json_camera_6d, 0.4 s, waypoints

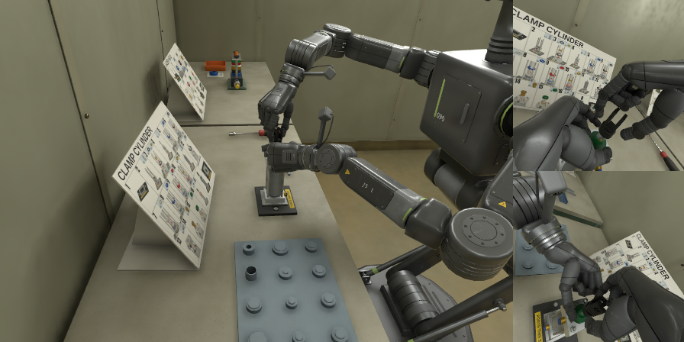R 57 -97 906, -4 86 50, -63 37 -69, 22, tips 16 21 124, 15 72 126, 6 44 72, -10 40 63, -22 40 57. L 57 -62 923, -9 -12 99, 100 -3 9, 22, tips 15 -21 125, 15 -73 125, 7 -43 74, -10 -40 66, -21 -39 59. Base. Camera 614, 2 -85 -53
{"right": {"position": [0.057, -0.097, 0.906], "rotation": [0.777, 0.345, -0.526, -0.628, 0.367, -0.687], "gripper": 0.022, "thumb": [0.016, 0.021, 0.124], "index": [0.015, 0.072, 0.126], "middle": [0.006, 0.044, 0.072], "ring": [-0.010, 0.040, 0.063], "little": [-0.022, 0.040, 0.057]}, "left": {"position": [0.057, -0.062, 0.923], "rotation": [-0.017, -0.992, -0.123, 0.996, -0.027, 0.086], "gripper": 0.022, "thumb": [0.015, -0.021, 0.125], "index": [0.015, -0.073, 0.125], "middle": [0.007, -0.043, 0.074], "ring": [-0.010, -0.040, 0.066], "little": [-0.021, -0.039, 0.059]}, "base": [0.000, 0.000, 0.000]}

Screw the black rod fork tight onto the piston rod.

{"right": {"position": [0.057, -0.104, 0.903], "rotation": [0.777, 0.346, -0.526, -0.628, 0.367, -0.686], "gripper": 0.021, "thumb": [0.015, 0.021, 0.124], "index": [0.015, 0.072, 0.126], "middle": [0.006, 0.044, 0.074], "ring": [-0.010, 0.040, 0.065], "little": [-0.022, 0.040, 0.059]}, "left": {"position": [0.058, -0.057, 0.913], "rotation": [-0.017, -0.992, -0.123, 0.996, -0.027, 0.086], "gripper": 0.022, "thumb": [0.015, -0.021, 0.124], "index": [0.015, -0.072, 0.125], "middle": [0.007, -0.043, 0.074], "ring": [-0.010, -0.040, 0.066], "little": [-0.021, -0.039, 0.059]}, "base": [0.000, 0.000, 0.000]}
